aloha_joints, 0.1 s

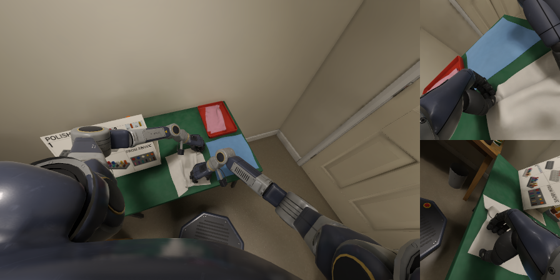R joints 4 29 -66 66 61 -63 -69, 330 108 15, 0 -1 -100, -37 93 0, 46, tips 15 15 124, 21 76 125, 4 77 125, -13 78 121, -28 79 110. L joints 46 62 -118 63 -61 30 109, 498 172 16, 0 -1 -100, -43 90 -1, 0, tips 17 -45 121, 21 -59 125, 4 -56 124, -12 -53 122, -27 -54 109. Torso joints 686. Base. Head 12 56. Camera 102 16 755, 55 12 -83, 21 -98 0
[0.808, 1.083, -2.062, 1.094, -1.069, 0.525, 1.907, 0.00, 0.017, -0.045, 0.121, 0.021, -0.059, 0.125, 0.004, -0.056, 0.124, -0.012, -0.053, 0.122, -0.027, -0.054, 0.109, 0.068, 0.505, -1.152, 1.147, 1.072, -1.096, -1.208, 0.48, 0.015, 0.015, 0.124, 0.021, 0.076, 0.125, 0.004, 0.077, 0.125, -0.013, 0.078, 0.121, -0.028, 0.079, 0.110, 0.686, 0.000, 0.000, 0.000, 0.210, 0.977]

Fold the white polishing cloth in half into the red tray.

[0.809, 1.083, -2.061, 1.093, -1.068, 0.527, 1.906, 0.00, 0.017, -0.056, 0.117, 0.020, -0.047, 0.121, 0.004, -0.052, 0.123, -0.012, -0.053, 0.122, -0.027, -0.054, 0.109, 0.065, 0.504, -1.152, 1.138, 1.070, -1.090, -1.211, 0.49, 0.015, 0.017, 0.124, 0.021, 0.078, 0.125, 0.004, 0.079, 0.126, -0.013, 0.078, 0.122, -0.028, 0.080, 0.110, 0.685, 0.000, 0.000, 0.000, 0.210, 0.977]
